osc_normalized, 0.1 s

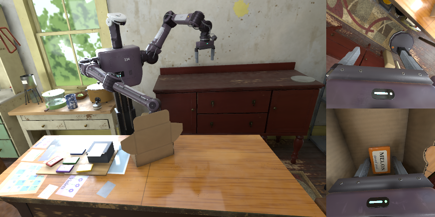R 565 29 18, 0 0 -100, -100 -3 0, 59. L 367 488 454, 0 0 -100, 0 -100 0, 110. Base. Camera 1502 -284 743, -84 33 -42, 40 92 -7

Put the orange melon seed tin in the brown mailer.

[0.002, 0.001, -0.002, 0.000, 0.000, 0.000, -0.17, 0.000, 0.000, 0.000, 0.000, 0.000, 0.000, -1.00, 0.000, 0.000, 0.000]
